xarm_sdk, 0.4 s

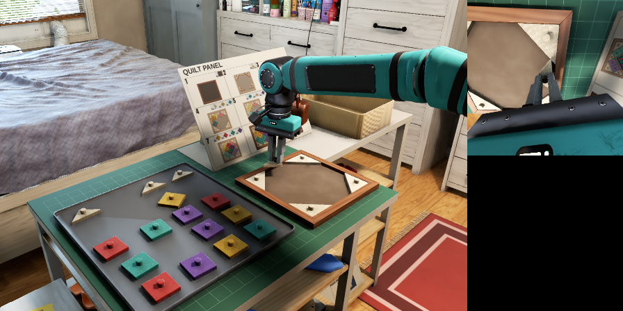R 789 26 918, 0 0 -100, 95 32 0, 13. Camera 92 699 1411, 71 -54 -45, -61 -79 -1
arm.set_servo_cartesian([788.9, 25.9, 918.0, 179.8, -0.2, 108.4])
arm.set_gripper_position(98)

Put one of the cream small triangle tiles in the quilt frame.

arm.set_servo_cartesian([793.5, 3.9, 910.3, 179.9, -0.2, 100.2])
arm.set_gripper_position(75)
